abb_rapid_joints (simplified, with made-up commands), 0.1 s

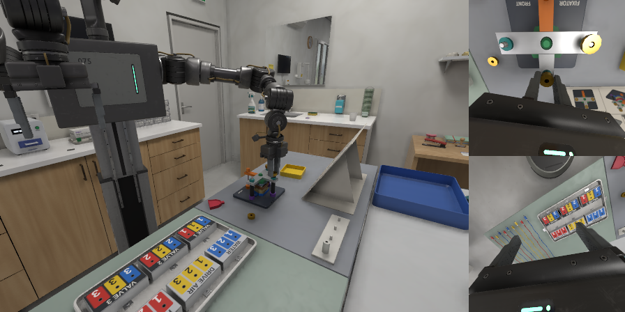R joints 140 12 -134 117 -43 31 -172, 459 -140 387, 0 0 -100, 0 100 0, 110. L joints 77 61 -95 95 -74 -8 127, 467 463 116, 0 0 -100, -6 100 0, 25. Torso joints 881. Camera 1003 -117 465, -76 55 -33, 60 80 -3
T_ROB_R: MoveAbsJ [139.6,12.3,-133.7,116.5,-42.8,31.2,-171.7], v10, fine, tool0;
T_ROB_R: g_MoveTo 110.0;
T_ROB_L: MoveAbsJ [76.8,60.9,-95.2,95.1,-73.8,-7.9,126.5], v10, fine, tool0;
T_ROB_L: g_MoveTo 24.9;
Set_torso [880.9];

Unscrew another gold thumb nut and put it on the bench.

T_ROB_R: MoveAbsJ [139.4,12.2,-133.7,116.4,-42.8,31.1,-171.7], v10, fine, tool0;
T_ROB_L: MoveAbsJ [76.2,60.8,-94.0,94.4,-74.4,-7.8,149.9], v50, fine, tool0;
T_ROB_L: g_MoveTo 0.0;
Set_torso [881.8];
